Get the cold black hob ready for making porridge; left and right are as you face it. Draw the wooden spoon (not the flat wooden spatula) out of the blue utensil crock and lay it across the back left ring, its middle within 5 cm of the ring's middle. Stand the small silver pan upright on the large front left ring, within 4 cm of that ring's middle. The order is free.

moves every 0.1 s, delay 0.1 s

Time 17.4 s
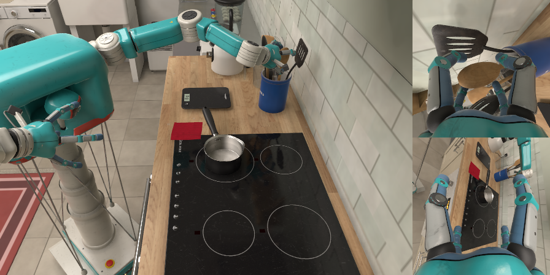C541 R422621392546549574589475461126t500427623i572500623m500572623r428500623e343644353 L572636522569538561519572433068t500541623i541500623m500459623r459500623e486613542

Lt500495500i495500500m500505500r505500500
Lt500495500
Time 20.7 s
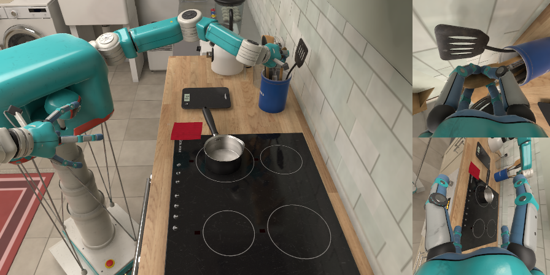C541 R422621392546549574589475461126t500427623i572500623m500572623r428500623e343644353 L572635522569538561519572433004t500508623i509500622m500491622r491500623e486613542

L499465495
L499456494
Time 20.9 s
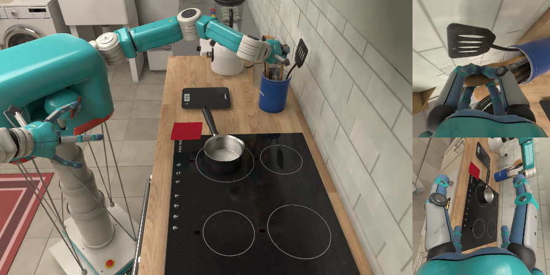C541 R422621392546549574589475461126t500427623i572500623m500572623r428500623e343644353 L572630521569539561519572433003t500507622i509500622m500490622r491500623e486611541

L499451493
L498448494
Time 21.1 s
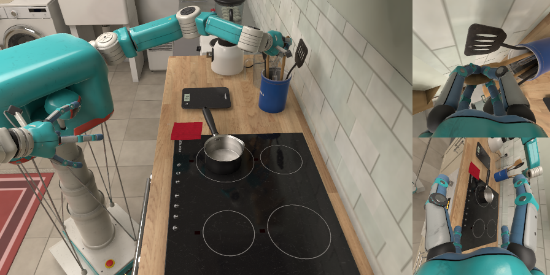C541 R422621392546549574589475461126t500427623i572500623m500572623r428500623e343644353 L572621520569539561519572433003t500507622i509500622m500491622r491500623e485608539

L498448494
L499452494
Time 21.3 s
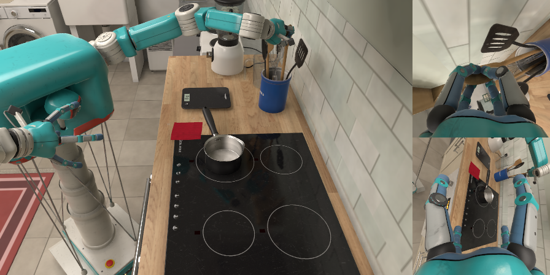C541 R422621392546549574589475461126t500427623i572500623m500572623r428500623e343644353 L572610518569539561519572433003t500507622i509500622m500491622r491500623e485604535

L499460494
L499470497e496484484
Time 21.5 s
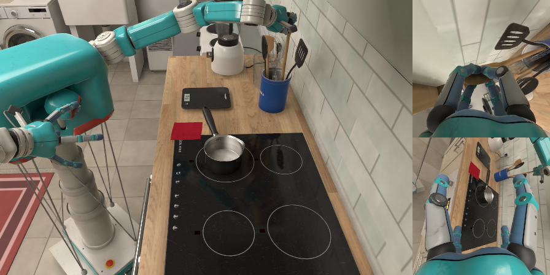C541 R422621392546549574589474461126t500427623i572500623m500572623r428500623e343644353 L571599517569539561518572433003t500507622i509500622m500491622r491500623e484600531

L499480499e495487491
L498488500
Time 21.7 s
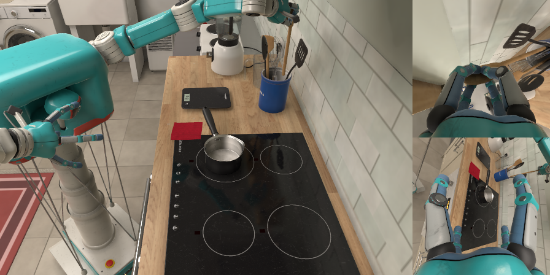C541 R422621392546549574589475461126t500427623i572500623m500572623r428500623e343644353 L572593516569539561518572433003t500507622i509500622m500491622r491500623e483597527

hold
hold
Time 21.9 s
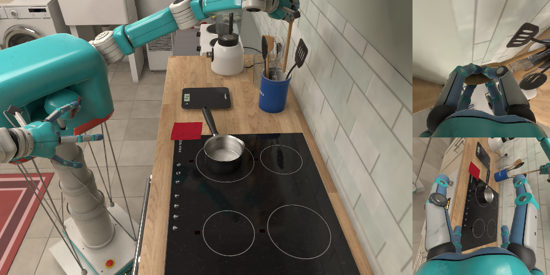C541 R421621392546549574589474461126t500427623i572500623m500572623r428500623e343644353 L571590516569539561518572433003t500507622i509500622m500491622r491500623e482595526

L500499496499501500500
L501499489498503500500t500476482m500534470
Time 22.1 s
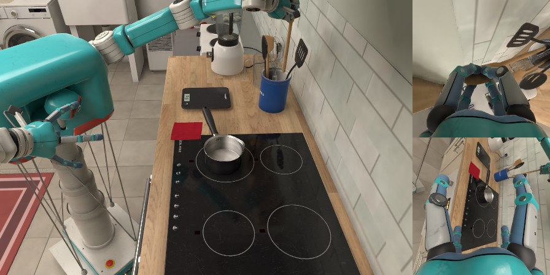C541 R422621392546549574589475461126t500427623i572500623m500572623r428500623e343644353 L571590516569539561518572433003t500507622i509500622m500491622r491500623e482595526

L501500479495505501500
L501503471492506502500
